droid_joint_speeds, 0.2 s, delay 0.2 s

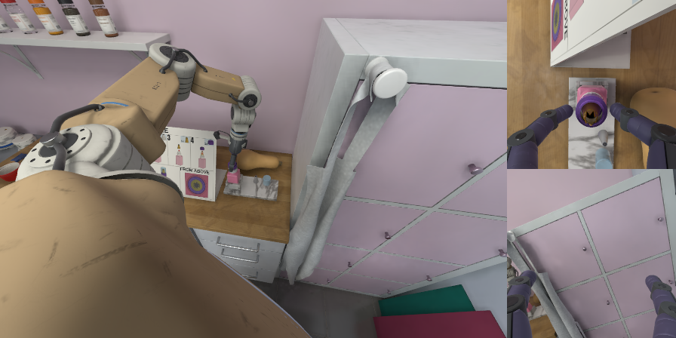R joints -35 45 66 140 -47 22 -167, 334 -340 451, 78 63 -7, 55 -73 -40, 126, tips 0 -74 146, 0 74 147. L joints 98 54 -123 81 -77 4 -21, 346 509 149, -15 16 -98, 74 67 0, 43, tips 0 30 146, 0 -30 147. Torso joints 682. Base. Head 49 47. Camera 67 60 672, 45 52 -73, 75 -66 0

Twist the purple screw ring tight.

[0.00, 0.00, 0.00, 0.00, 0.00, 0.00, 0.00, 0.00, 0.000, 0.000, 0.000, 0.000, 0.000, 0.000, -0.19, 0.02, 0.23, -0.57, -0.13, 0.40, 1.31, 0.66, 0.000, 0.000, 0.000, 0.000, 0.000, 0.000, 0.001, 0.000, 0.000, 0.00, 0.00, 0.00]
